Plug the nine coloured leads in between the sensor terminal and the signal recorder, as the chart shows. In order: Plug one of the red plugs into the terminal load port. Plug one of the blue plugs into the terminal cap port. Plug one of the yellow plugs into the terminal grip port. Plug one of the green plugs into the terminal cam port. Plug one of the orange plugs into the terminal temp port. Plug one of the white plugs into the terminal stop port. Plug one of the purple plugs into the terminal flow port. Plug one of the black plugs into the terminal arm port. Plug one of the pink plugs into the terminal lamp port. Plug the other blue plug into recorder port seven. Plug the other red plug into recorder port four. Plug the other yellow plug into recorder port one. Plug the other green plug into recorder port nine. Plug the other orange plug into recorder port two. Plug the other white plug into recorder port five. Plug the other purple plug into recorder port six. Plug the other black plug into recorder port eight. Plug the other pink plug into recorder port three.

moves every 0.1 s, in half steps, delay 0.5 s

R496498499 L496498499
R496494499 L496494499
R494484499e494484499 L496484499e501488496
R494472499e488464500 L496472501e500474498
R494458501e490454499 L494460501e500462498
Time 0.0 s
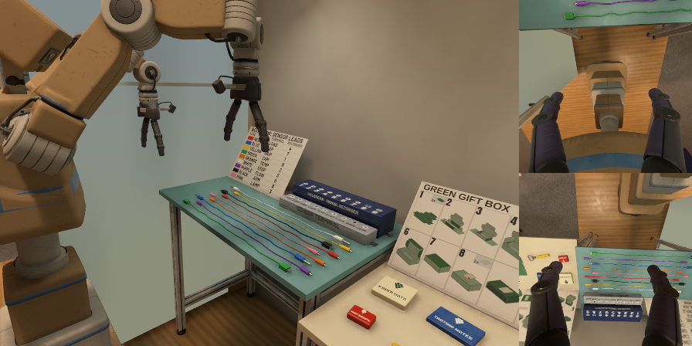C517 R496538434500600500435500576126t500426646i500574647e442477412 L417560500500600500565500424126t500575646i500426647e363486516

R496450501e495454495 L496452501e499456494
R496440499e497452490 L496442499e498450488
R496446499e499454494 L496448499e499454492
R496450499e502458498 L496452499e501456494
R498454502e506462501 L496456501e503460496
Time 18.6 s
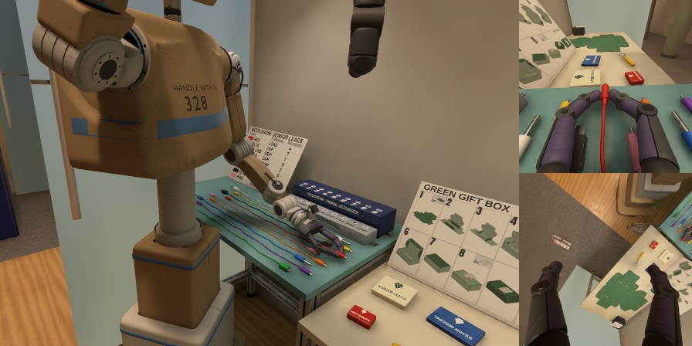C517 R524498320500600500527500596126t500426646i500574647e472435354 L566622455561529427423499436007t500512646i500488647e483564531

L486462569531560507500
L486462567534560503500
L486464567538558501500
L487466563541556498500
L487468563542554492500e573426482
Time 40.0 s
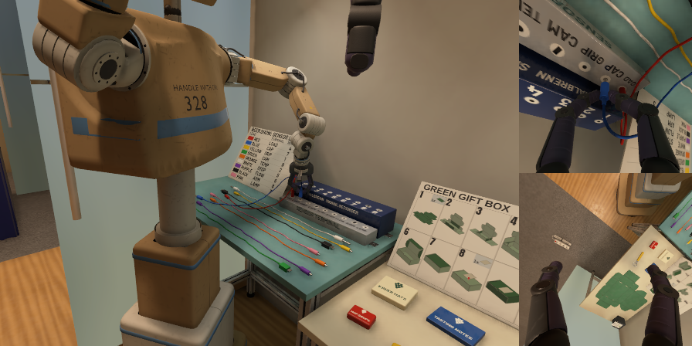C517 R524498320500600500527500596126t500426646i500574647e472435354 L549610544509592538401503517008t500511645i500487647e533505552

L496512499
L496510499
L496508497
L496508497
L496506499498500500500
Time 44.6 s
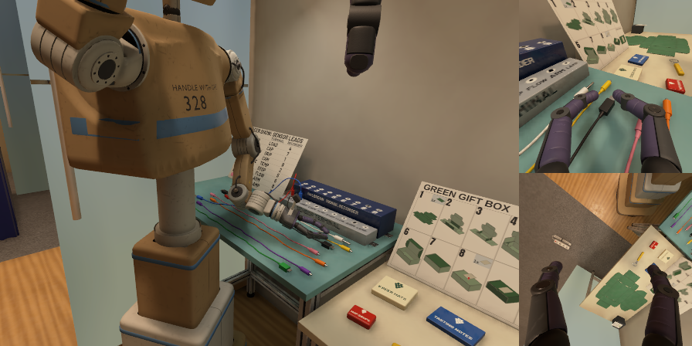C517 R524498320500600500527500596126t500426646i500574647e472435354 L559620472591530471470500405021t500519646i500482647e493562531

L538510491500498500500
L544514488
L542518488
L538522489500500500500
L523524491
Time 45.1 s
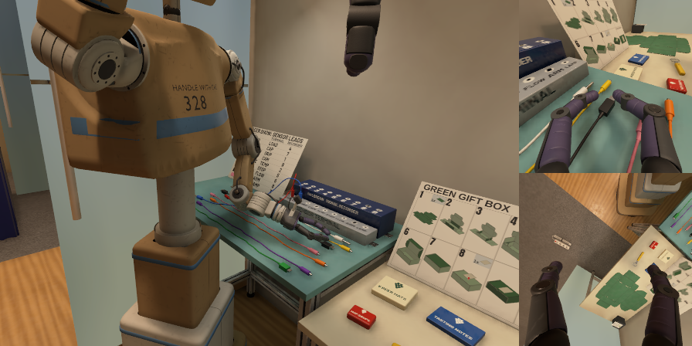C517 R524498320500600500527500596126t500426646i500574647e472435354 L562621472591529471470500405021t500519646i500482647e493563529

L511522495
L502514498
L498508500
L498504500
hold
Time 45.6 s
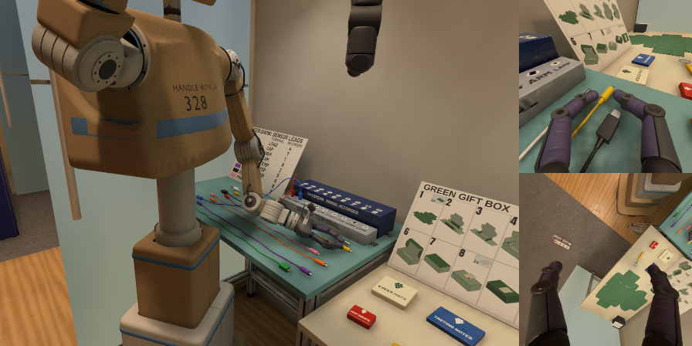C517 R524498320500600500527500596126t500426646i500574647e472435354 L573627468591529471470500405021t500519646i500482647e495564520

Lt500500501
hold
Lt500501501
L499504504500510500500
L499504504500520500500i500500499
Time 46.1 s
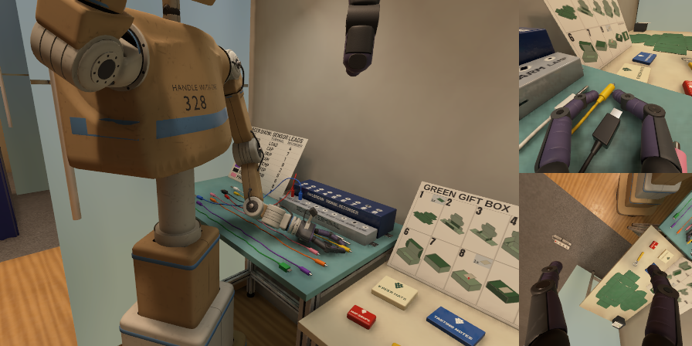C517 R524498320500600500527500596126t500426646i500574647e472435354 L573628468592529472471500404020t500518646i500481647e495565516

L499504506500526500500
L499504506500526502500
L497502506502526502500t500502500
L495502507502526502500t500502500i500499501
L497504508502528500500t500502500
L497504508502528500500
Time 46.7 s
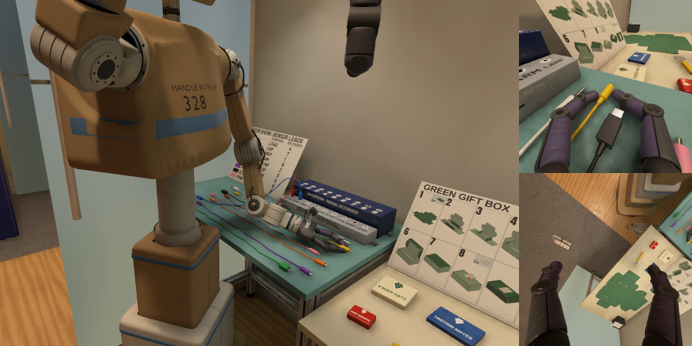C517 R524498320500600500527500596126t500426646i500574647e472435354 L574629468588528461460499408019t500518646i500482646e497564520

L497502508502526502500
L497502508502526502500e510492516
L499502506502528500500e506494511
L497502508502524500500i500499501
L497502506502516500500t500499500
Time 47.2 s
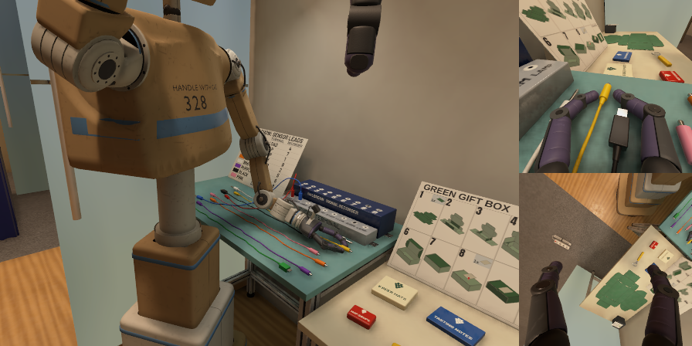C517 R524498320500600500527500596126t500426646i500574647e472435354 L574629469577528442440499420022t500520646i500482646e501560527

hold
hold
L495502503
Lt500499500
L495504503t500494500i500505500
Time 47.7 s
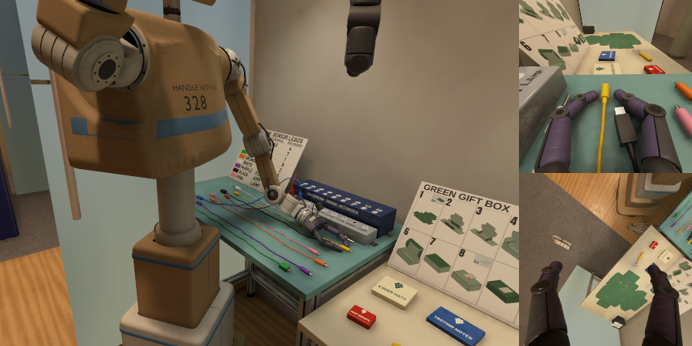C517 R524498320500600500527500596126t500426646i500574647e472435354 L574629469564528428425499434022t500520646i500482647e504559530

L495506503i500506500
L496508501t500493499
Lt500492499i500507499
Lt500492499i500507499
Lt500492499i500507499
L499506506t500492499i500507499
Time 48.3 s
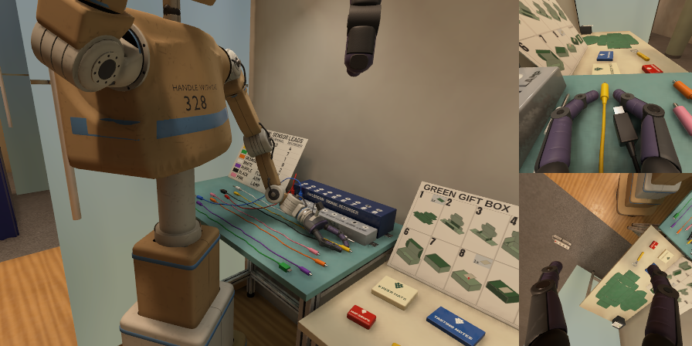C517 R524498320500600500527500596126t500426646i500574647e472435354 L574628469563528427424499434019t500519647i500483647e504559529

L501492504t500493497i500508497
L504472503502498500500t500485493i500518491
L501448504500502500500t500480489i500527484
L494434513502510500500t500485493i500522489
L491432523508528503500t500484492i500524487
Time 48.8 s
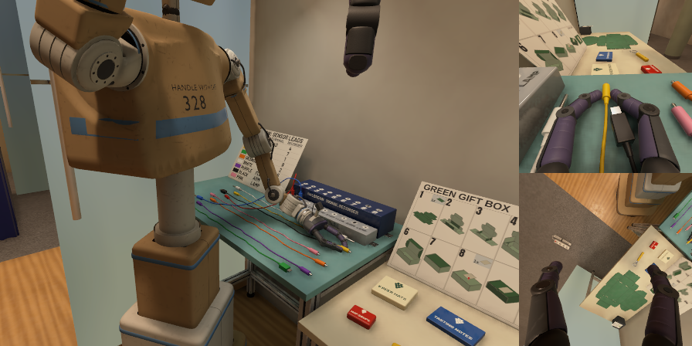C517 R524498320500600500527500596126t500426646i500574647e473435354 L573628469563527427424499435010t500515648i500488648e504559529

L491436533513548508500t500483492i500526486
L494442540517560509500t500481490i500529483
L494446542521564509500
L492450539523562507500
L493452537526562504500i500528484
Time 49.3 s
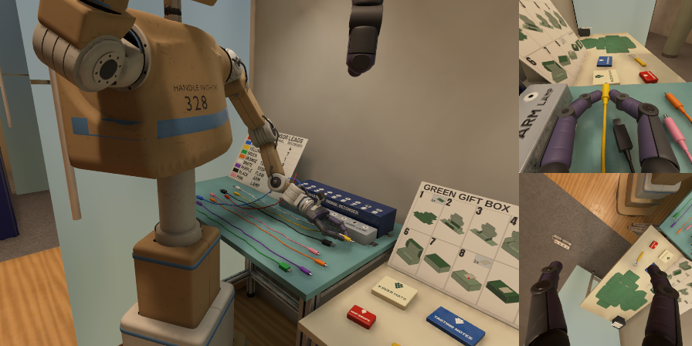C517 R524498320500600500527500596126t500426646i500574647e472435354 L573616471556531423419500441007t500512646i500489647e510547546

L493454535528562502500
L495454536530562500500
L495454534533560495500
L493456533534560491500
L491458535534558487500
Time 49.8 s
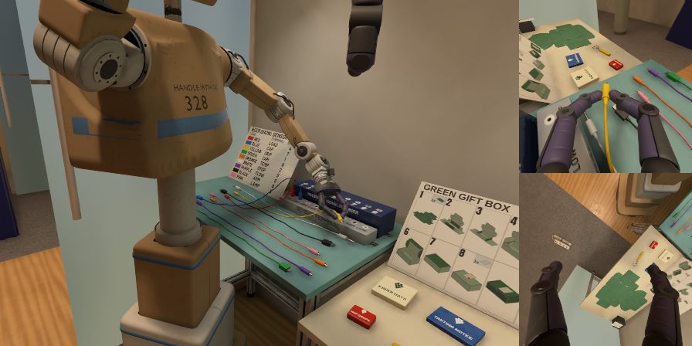C517 R524498320500600500527500596126t500426646i500574647e472435354 L571604481508550414400501491006t500512646i500489647e525524554

L491462537535556483500e537434441
L488466541535556479500e529442450
L484470544534554475500e517444468
Re503502494 L481476546533554470500e503452490
L481482548531552468500e496468512
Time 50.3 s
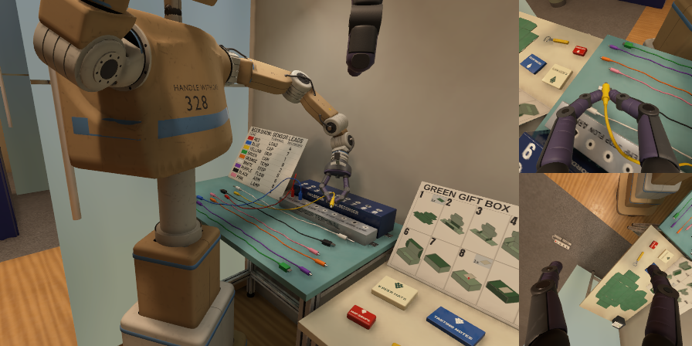C517 R524498320500600500527500596126t500426646i500574647e472435355 L568595492472573437410503543006t500512646i500489647e539504543

L478488553529548464500e483480536
L478488553524546459500e470492554
Re505504495 L477492559521544454500e458504569
L476494565519542450500e444512581
L474498571516538448500t500487494i500522489e427520588
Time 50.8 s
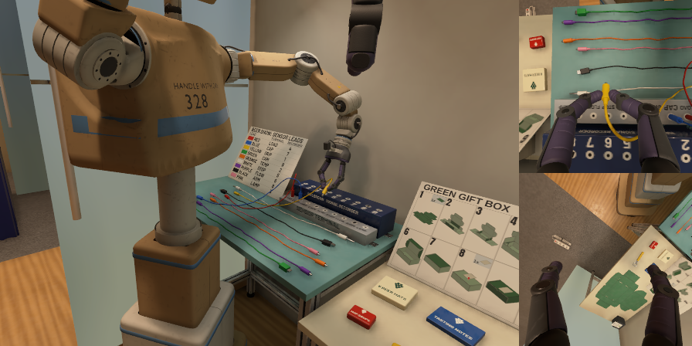C517 R524498320500600500527500596126t500426646i500574647e472435355 L564589506475595480445503583006t500512646i500489647e540491541

L473508577511534449500t500485493i500524487e404528591
L473534575507522465500t500487494i500521489e411536572
L476562567503510482500t500485493i500524487e433538543
L487572547501504492500t500483492i500526486
L494566525t500481491i500528484
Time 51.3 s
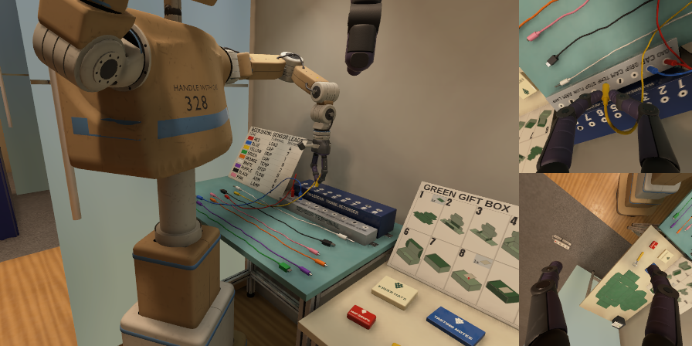C517 R524498320500600500527500596126t500426646i500574647e472434355 L559588522511599499478504598006t500512646i500489647e526492562

L497548508
L496532501
L496516499
Lt500483492i500525486
Lt500489496i500517492
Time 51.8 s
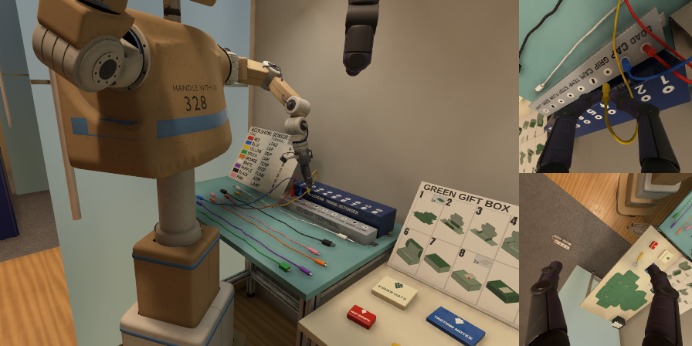C517 R524498320500600500527500596126t500426646i500574647e472435354 L556605537528596500490503599006t500512646i500490646e512500573

Lt500491497i500514494
hold
hold
L498496498t500490496
L499494496
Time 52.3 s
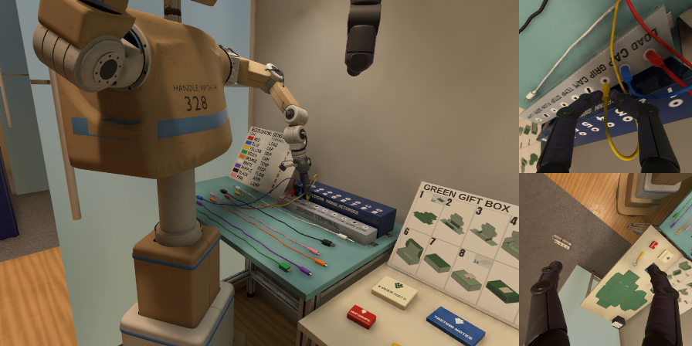C517 R524498320500600500527500596126t500426646i500574647e472435354 L555608537528596499490504599007t500513646i500489646e513502572

hold
hold
hold
L496500497504500499500t500486494i500519491
L497502495509500495500t500485493i500521489
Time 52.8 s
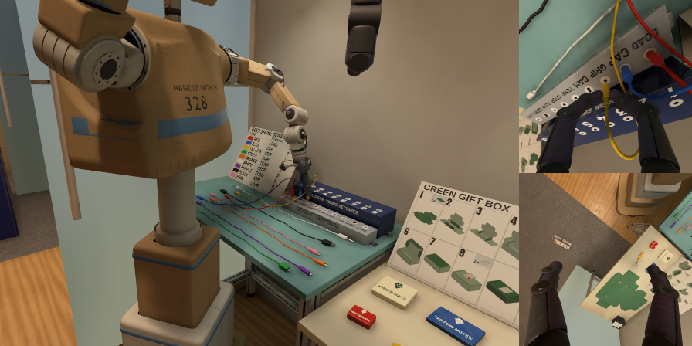C517 R524498320500600500527500596126t500426646i500574647e472435354 L555608537528596499490504599007t500513647i500490647e513502572

L497504493509500493500t500484493i500522489
L497504495
L496506499
hold
L498502500
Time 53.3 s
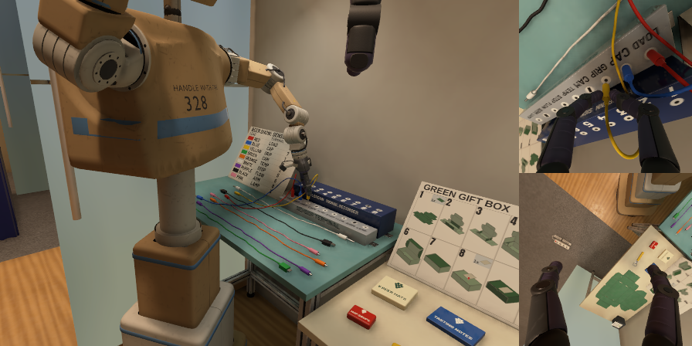C517 R524498320500600500527500596126t500426646i500574647e472435354 L556608536530595503490500600007t500513646i500490646e515502571

L498502500
L498502498
L496502497
hold
hold
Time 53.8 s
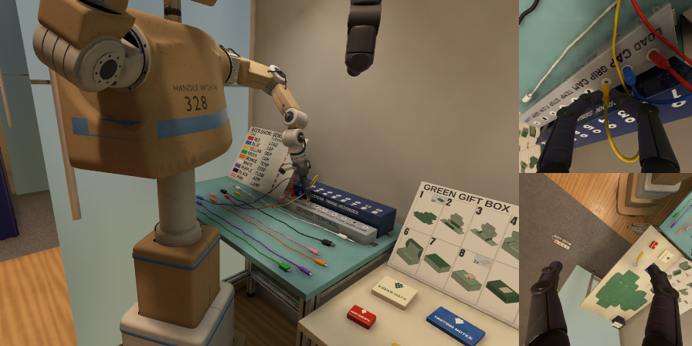C517 R524498320500600500527500596126t500426646i500574647e472435354 L555610536531595504490499599007t500513646i500490646e516503570

Lt500482491i500526485
Lt500483492i500525486
Lt500485494i500522489
L498498500
Lt500482492i500526486
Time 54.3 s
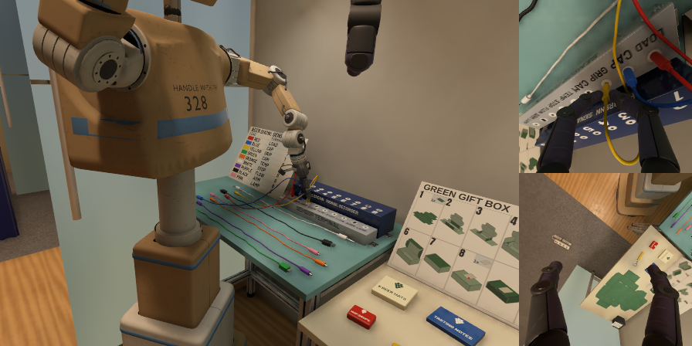C517 R524498320500600500527500596126t500426646i500574647e472435354 L555611536531595504490499599006t500512646i500490646e516504569

L498502500t500476487i500532481
L498506500t500474485i500535477
L498508500t500472483i500539473
L498508502t500470482i500542470
L496508501t500470482
hold
L498508502
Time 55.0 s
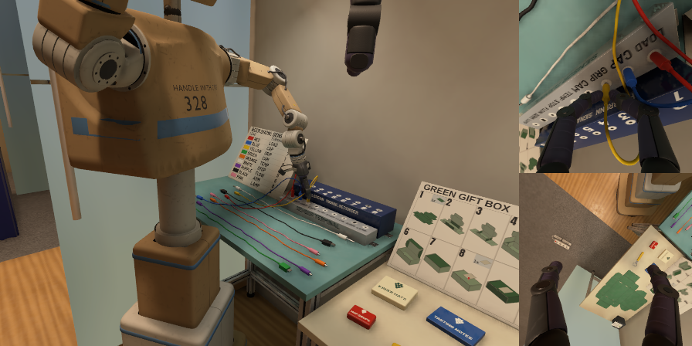C517 R524498320500600500527500596126t500426646i500574647e472435354 L555611536531595504490499599006t500512646i500490646e516504569

L498508502
hold
hold
L496508501
hold
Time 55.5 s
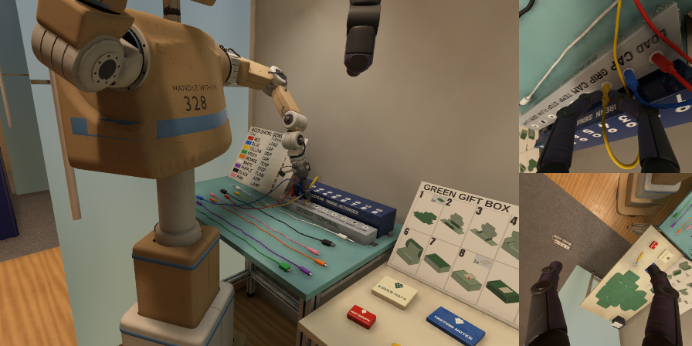C517 R524498320500600500527500596126t500426646i500574647e472435354 L555612536531595504490499599005t500511645i500489646e517505569

hold
L498508502
hold
hold
hold
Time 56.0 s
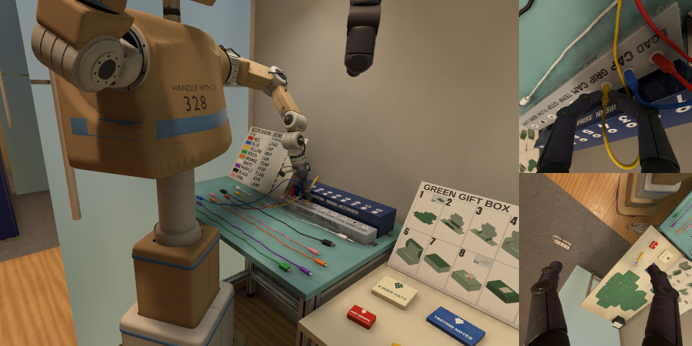C517 R524498320500600500527500596126t500426646i500574647e472435354 L555613536531595504490499599005t500511645i500489646e517505569

L496504499t500473485i500539474
L496502499t500486493i500522488
Lt500502499i500501498
L496496501t500508501i500492501e493506503
L494482501t500508501i500491501
L490464499t500507501i500492501
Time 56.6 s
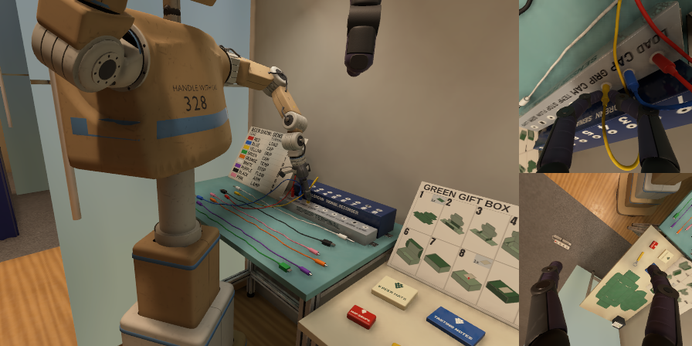C517 R524498320500600500527500596126t500426646i500574647e472435354 L555613536531595504490499599005t500511645i500489646e517505569

L483442490i500497500
L475428478500494502500t500499500
L469426451495476518500t500498500i500501500
L466434430493456533500
L468452425492446539500e586474434
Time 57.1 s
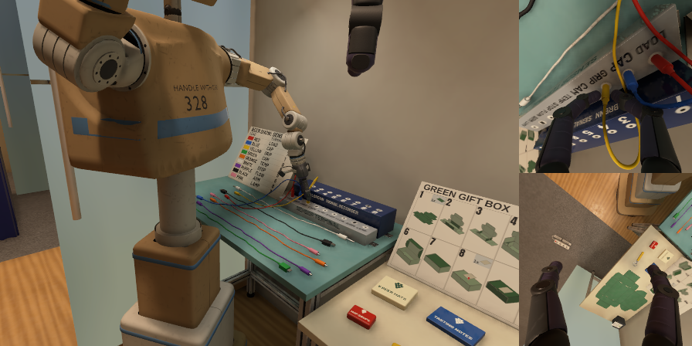C517 R524498320500600500527500596126t500426646i500574647e472435354 L555611536531595504490499600020t500519646i500482647e514504571

L468470427488442539500e567474441
L468484429482442538500e542490458
L466492430476442537500e519506479
L467500437473444534500e498520500
L469504437469444530500e486524512
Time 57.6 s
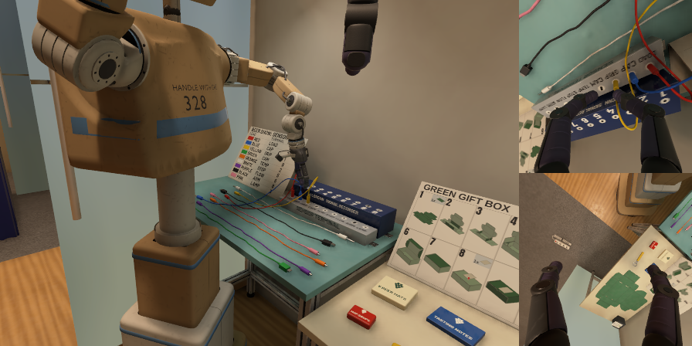C517 R524498320500600500527500596126t500426646i500574647e472435354 L547594525516599504469501595022t500519646i500481647e523498564

L470508439466444525500e477524521
L470508439462444523500e467522530
L468508439459442518500
L466508439458442514500
L464506438456442510500
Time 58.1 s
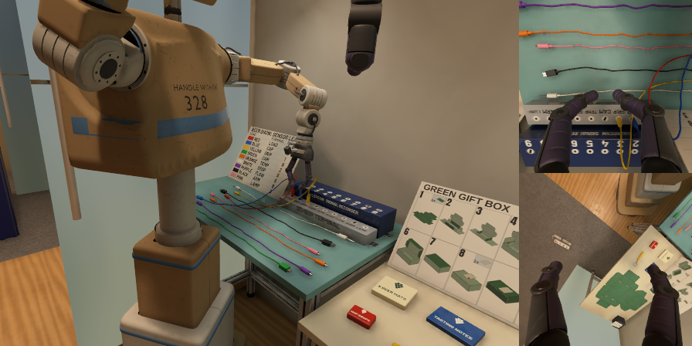C517 R524498320500600500527500596126t500426646i500574647e472435355 L538592504484597481422499563021t500519646i500481647e527500560

L464508438455444506500
L465510436456442500500
L465512436456442496500
L465522436457442492500
L463536436457442488500
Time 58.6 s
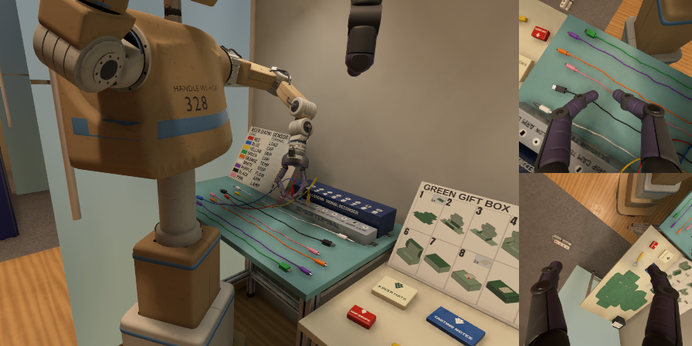C517 R524498320500600500527500596126t500426646i500574647e472435354 L531595489487583446402499522021t500519646i500481647e516506569

L462556438460440482500
L464568444465442479500
L461570446472454482500e405648389
L465566448482468485500e412606392
L474556458491480493500
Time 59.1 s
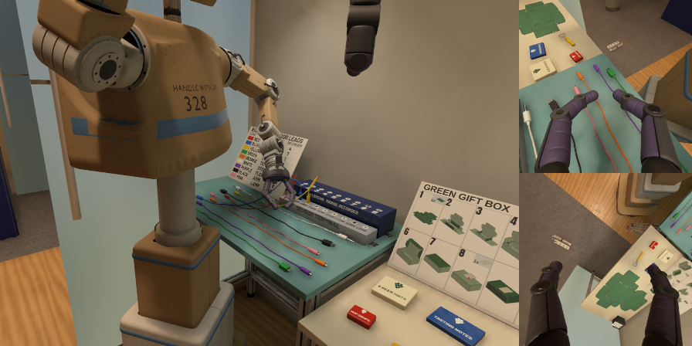C517 R524498320500600500527500596126t500426646i500574647e472435354 L523599471523556420404499471021t500519646i500481647e508527567

L482540469498490498500
L490522484
hold
hold
hold
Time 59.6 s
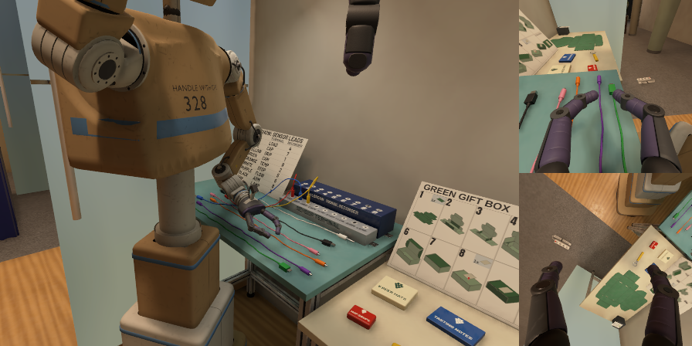C517 R524498320500600500527500596126t500426646i500574647e472435354 L515617455560529426422499437021t500519646i500482647e488559542

hold
hold
L498500502
hold
hold
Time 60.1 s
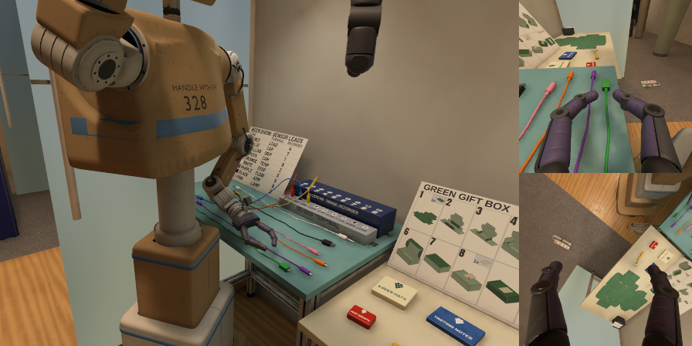C517 R524498320500600500527500596126t500426646i500574647e472435354 L514620453561529427423500436021t500519646i500482647e486561539

L498498502
hold
L500498500t500502500i500497500
L507502491
L515508480t500502500i500498500
L523510469
L525514463
L525518465
L522520471
